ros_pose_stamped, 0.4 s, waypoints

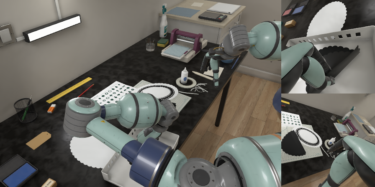R 492 1 301, 0 0 -100, 100 0 0, 96, tips 15 -12 123, 21 106 124, 4 106 125, -13 107 122. L 413 251 28, 0 -21 -98, -3 -98 21, 0, tips 15 -31 124, 19 -46 124, 4 -46 125, -13 -47 122. Camera -210 395 773, 80 -14 -59, -18 -98 -1
right_pose: {position: {x: 0.4924, y: 0.0011, z: 0.3007}, orientation: {x: 0.707, y: 0.707, z: -0.001, w: 0.001}}
right_gripper: {position: 0.0960}
right_thumb: {thumb_x: 0.0149, thumb_y: -0.0120, thumb_z: 0.1231}
right_index: {index_x: 0.0211, index_y: 0.1056, index_z: 0.1242}
right_middle: {middle_x: 0.0039, middle_y: 0.1063, middle_z: 0.1253}
right_ring: {ring_x: -0.0126, ring_y: 0.1067, ring_z: 0.1216}
left_pose: {position: {x: 0.4126, y: 0.2511, z: 0.0282}, orientation: {x: 0.994, y: -0.014, z: 0.002, w: 0.104}}
left_gripper: {position: 0.0000}
left_thumb: {thumb_x: 0.0149, thumb_y: -0.0313, thumb_z: 0.1241}
left_index: {index_x: 0.0187, index_y: -0.0462, index_z: 0.1240}
left_middle: {middle_x: 0.0040, middle_y: -0.0456, middle_z: 0.1246}
left_ring: {ring_x: -0.0125, ring_y: -0.0475, ring_z: 0.1220}

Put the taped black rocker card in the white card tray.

right_pose: {position: {x: 0.4925, y: 0.0011, z: 0.3006}, orientation: {x: 0.707, y: 0.707, z: 0.000, w: 0.001}}
left_pose: {position: {x: 0.4128, y: 0.2511, z: 0.0279}, orientation: {x: 0.994, y: -0.014, z: 0.003, w: 0.105}}
left_gripper: {position: 0.0610}
left_thumb: {thumb_x: 0.0148, thumb_y: -0.0059, thumb_z: 0.1233}
left_index: {index_x: 0.0205, index_y: -0.0866, index_z: 0.1248}
left_middle: {middle_x: 0.0048, middle_y: -0.0839, middle_z: 0.1243}
left_ring: {ring_x: -0.0128, ring_y: -0.0807, ring_z: 0.1218}
